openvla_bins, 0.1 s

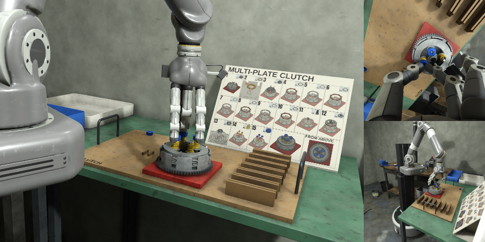R 5 8 863, -7 96 25, 8 26 -96, 0, tips 0 -13 176, 30 94 176, 0 10 177, -30 95 176. Camera 360, 7 -96 -25

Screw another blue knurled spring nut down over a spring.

128 127 129 125 170 138 0 128 128 128 128 128 128 128 128 128 128 128 128
